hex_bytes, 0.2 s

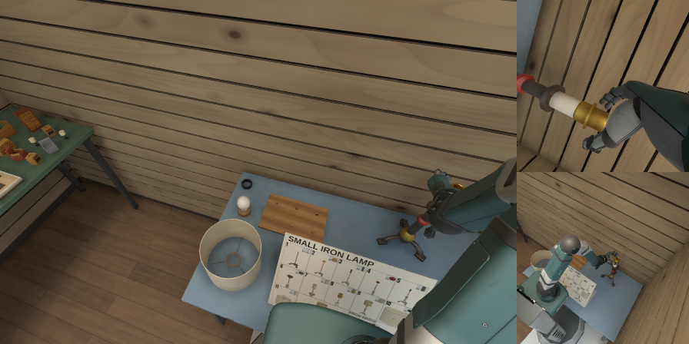R 582 594 412, 88 43 18, -20 1 98, 72, tips 15 3 124, 24 91 126, 7 90 125. Base. Camera 1693, 0 78 63, 100 0 0

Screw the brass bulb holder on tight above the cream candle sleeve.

80080080080080080054280182F8008057CA8028017B6801800800800
